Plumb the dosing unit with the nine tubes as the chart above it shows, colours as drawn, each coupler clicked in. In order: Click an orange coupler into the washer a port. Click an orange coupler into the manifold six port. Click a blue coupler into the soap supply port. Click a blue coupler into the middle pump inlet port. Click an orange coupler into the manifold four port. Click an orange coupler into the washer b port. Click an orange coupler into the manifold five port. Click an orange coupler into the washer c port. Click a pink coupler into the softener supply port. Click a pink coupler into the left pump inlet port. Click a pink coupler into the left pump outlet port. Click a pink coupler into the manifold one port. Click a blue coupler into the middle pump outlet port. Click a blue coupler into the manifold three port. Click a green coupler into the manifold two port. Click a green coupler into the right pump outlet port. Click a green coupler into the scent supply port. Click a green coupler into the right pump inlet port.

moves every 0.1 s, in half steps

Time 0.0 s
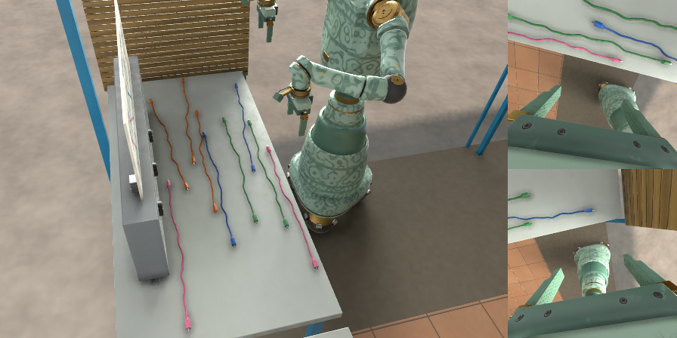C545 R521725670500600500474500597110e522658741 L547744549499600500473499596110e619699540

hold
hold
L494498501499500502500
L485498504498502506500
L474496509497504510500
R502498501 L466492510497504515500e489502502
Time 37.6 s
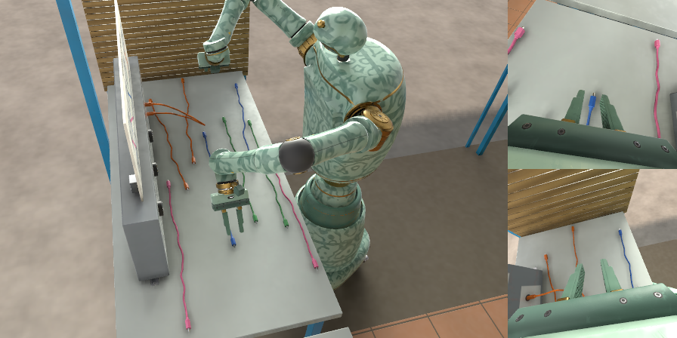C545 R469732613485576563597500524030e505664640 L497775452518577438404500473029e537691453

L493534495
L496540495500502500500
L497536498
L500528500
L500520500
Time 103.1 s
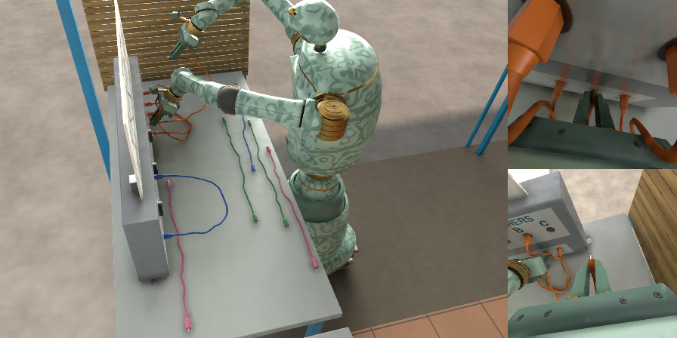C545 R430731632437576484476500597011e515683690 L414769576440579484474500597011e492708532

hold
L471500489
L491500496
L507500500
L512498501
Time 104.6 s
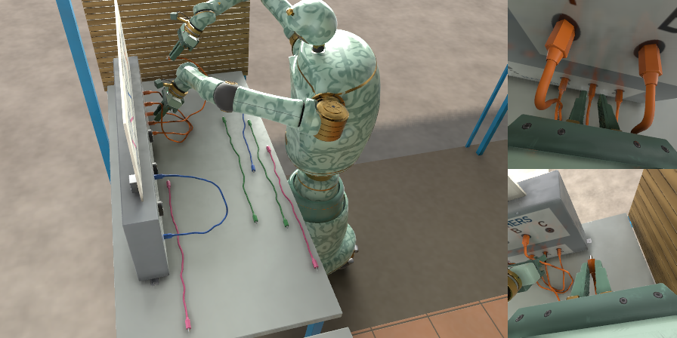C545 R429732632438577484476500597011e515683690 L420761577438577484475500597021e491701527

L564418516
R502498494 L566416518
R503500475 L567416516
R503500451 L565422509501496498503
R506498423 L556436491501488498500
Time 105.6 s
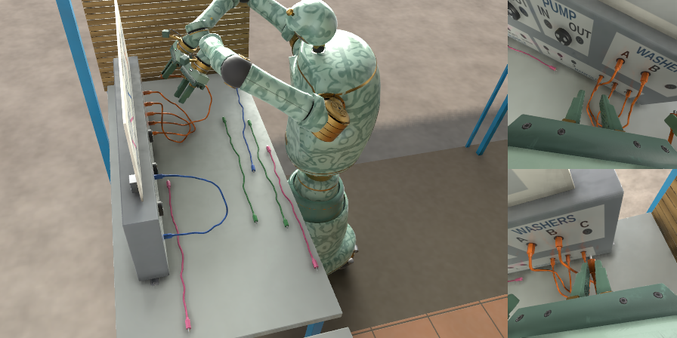C545 R424736604438577484475500597011e499680672 L444733564446577466446500584028e497672518

R466522486 L521490426497460500500
R479512495 L521492429497462500500
R493504500 L519494440500468500500
L515494454500476500500
L510496473498486499500
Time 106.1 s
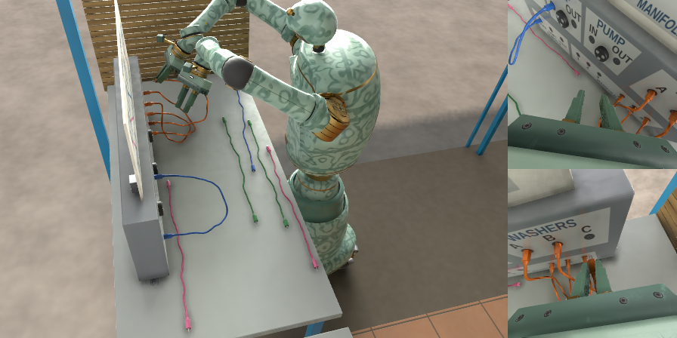C545 R420739603438577484475500597011e496682668 L448732549457577452426499567028e498669511

L505498489498494499500
hold
R500498500 L501498498500498500500
hold
hold
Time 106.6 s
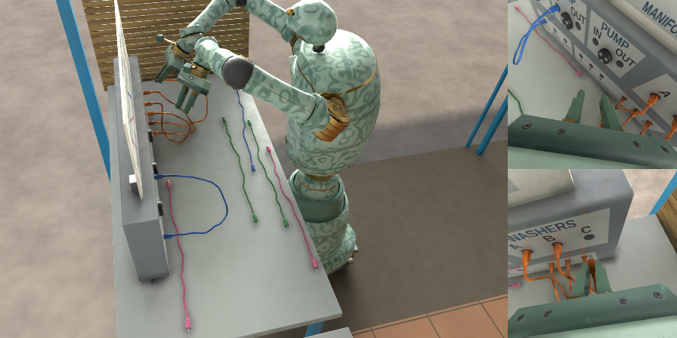C545 R419739603438577484475500597011e496682668 L449732548459577451423500564028e498669511

R487500498
R473502496
R467502494
R467502494
R472500495
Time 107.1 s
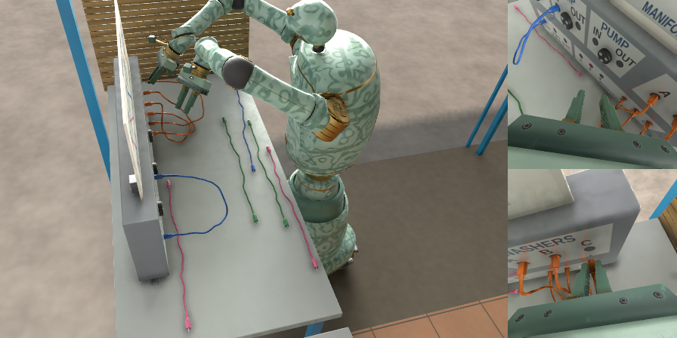C545 R412740602438577484475500597011e493684664 L449732548459577451423500564028e498669511

R476498493
R480498493
R482498494
R477498494
R471498492
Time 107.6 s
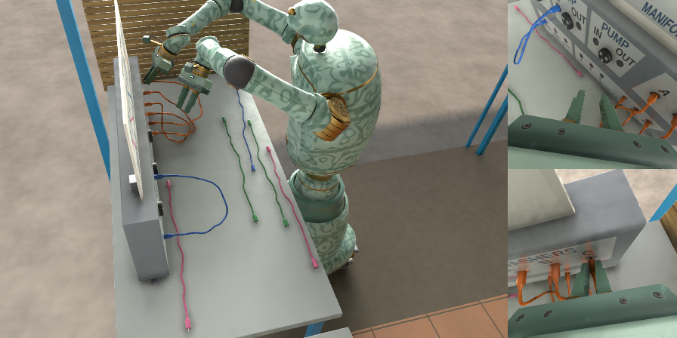C545 R408740601440578484475500597011e491685660 L449731548458576451424500564028e498669511

R467498491
R463498491
hold
R473498493
R490498497
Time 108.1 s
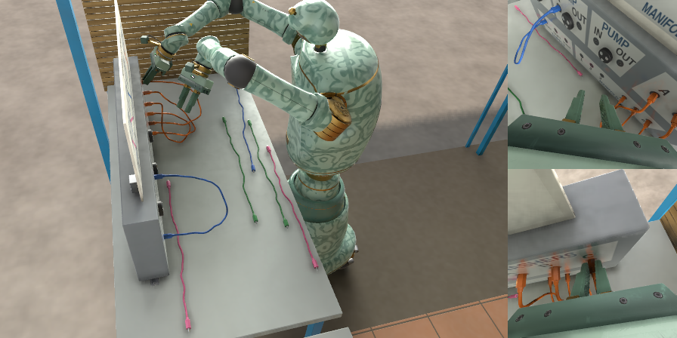C545 R407740601440579485475500597011e490685658 L450731548458576451424500564028e498669511

R506498502
R509498501
R508498499
hold
hold
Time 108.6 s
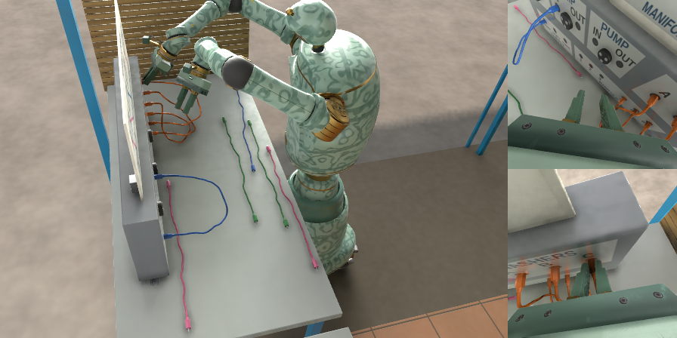C545 R407740601438577484475500597011e491685660 L448732548459577451423500564028e498669511

R504498498500500500510
R503496500 L504498498
R510486503 L505498489500496500500
R520474507500502500500 L507500476500492500500
R533466509500506500500e520466514 L513500458500488500500
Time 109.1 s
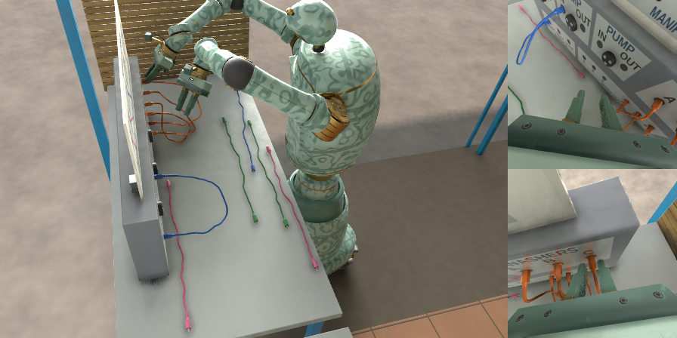C545 R410737601438577485476500597021e492683662 L449732545460577450422500562028e499668510

R540462509500512500500e522462513 L520500441500482500500
R538472505500522500500 L522498432500478500500
R531488505500532500503 L521500429500478500500
R525496503501536498500 L522500427500478500500
R526500501501536498504 L522500427500476500500
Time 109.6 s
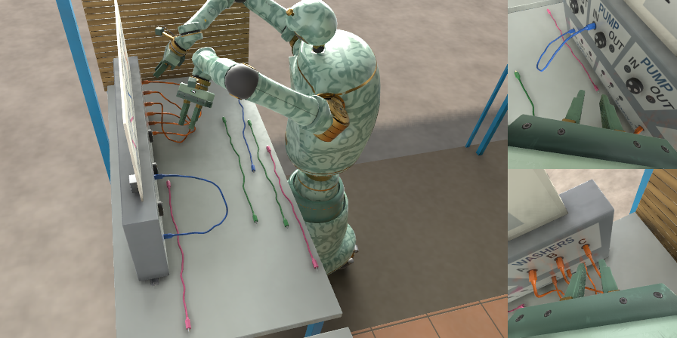C545 R419731603436577501502500600025e495675660 L455732525471577443410500544028e501666497

R526500501500538500500 L524500429500476500500
R528500503500538500500 L524498429498476499500
R528500503502538501500 L524498429498476499500e514502453
R526500501502538501503 L523500430500478500500
R526500501500538500500 L522500427500478500500
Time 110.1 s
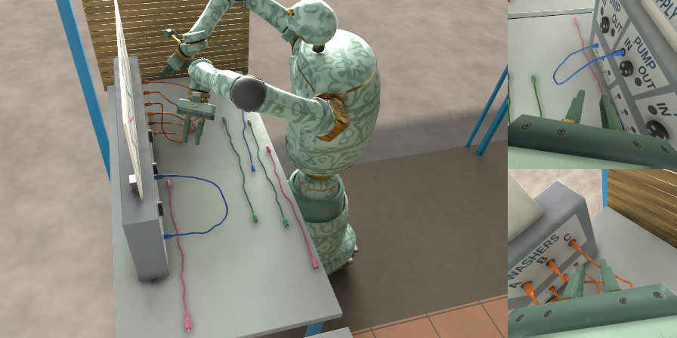C545 R426732603440576524537500593028e494669651 L461732505485577438403500523028e505666483

R529500501500538500500 L524500429498476499500
R530500502500538500500 L524500431497476500500
R528500503501536498500 L523498430499478502500
R526502501501536498500 L522498432500478500500
R527500500500532500500 L521500439500480500500
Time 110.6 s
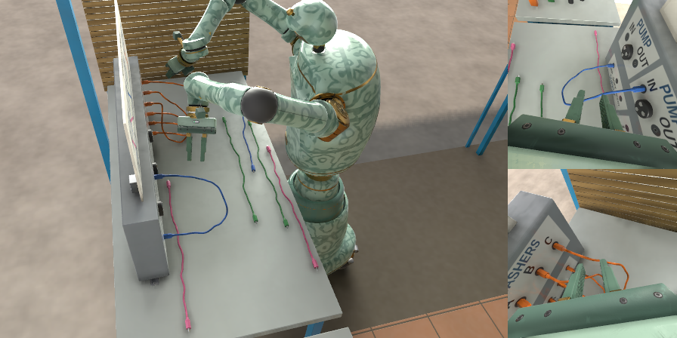C545 R434732604452577543567500574028e494667640 L467732486498577436400500502028e512666471

R522500501500524500500 L515500454500484500500
R514500500500516500500 L510498473498490499500
R506500502500508500500 L505498486
hold
hold
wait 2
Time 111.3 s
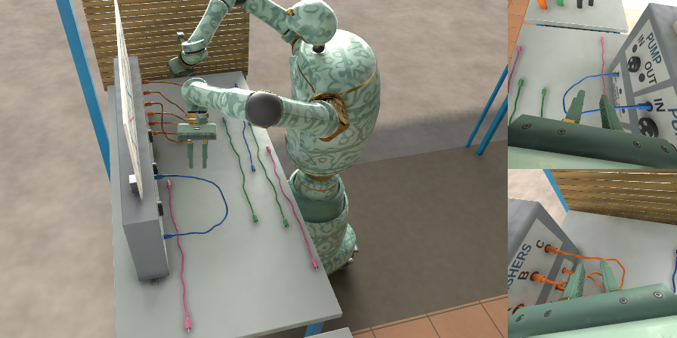C545 R436732604457577548574500567028e493666637 L469732481503576436400500496028e515666467

hold
B499504502
B497512505
B495520509
B493528513
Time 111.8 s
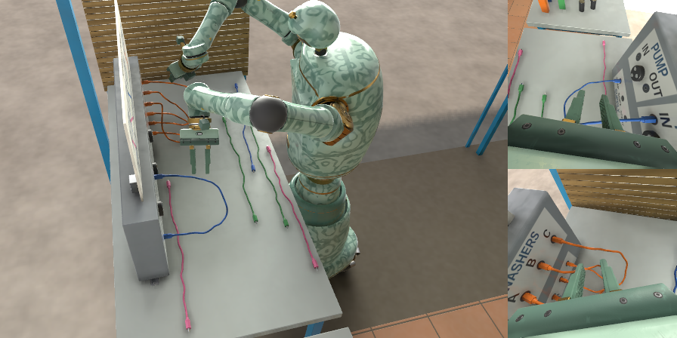C545 R437732595456577547573500568028e494666631 L472732472504576435400500494028e518666462

B492535516
R502498497 B491540518
B489544521
B488547522
B488548522
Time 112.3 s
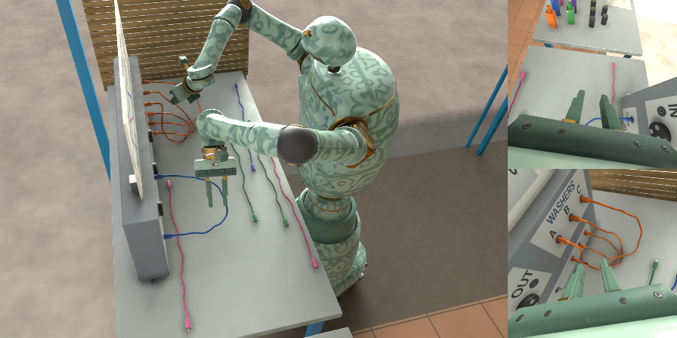C545 R443732564453577544568500573028e497666602 L486732444509576436401500487028e533666435

B488548522
B488547522
B489544520
B490539518
B492533516
